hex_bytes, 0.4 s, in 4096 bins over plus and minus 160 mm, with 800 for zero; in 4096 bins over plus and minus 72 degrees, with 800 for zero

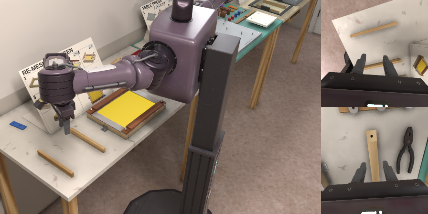R 101 1051 1717, 0 100 0, 58 0 81, 42. L -304 963 1099, 0 100 0, -56 0 83, 42. Base. Camera 1131, 4 61 79, 100 -7 0

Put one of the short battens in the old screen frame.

8037E7A0A8008008009DF8037FF8018008008009DF800800800
